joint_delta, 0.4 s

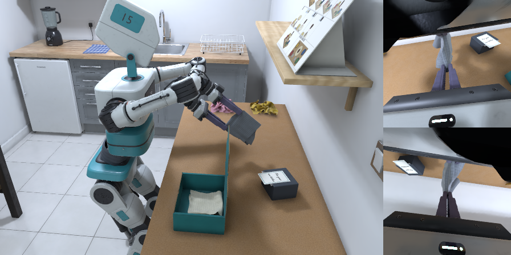R joints 115 4 -101 100 60 -84 -79, 553 51 1057, 80 -1 -60, 2 100 0, 3. L joints 100 23 -101 129 41 -94 107, 490 53 971, 80 -1 -60, -1 -100 0, 11. Torso joints 312. Base. Camera 458 -1298 1673, -8 88 -47, 100 10 0

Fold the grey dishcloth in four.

R499499494505483505505497 L504493483496484498515496 B500500500
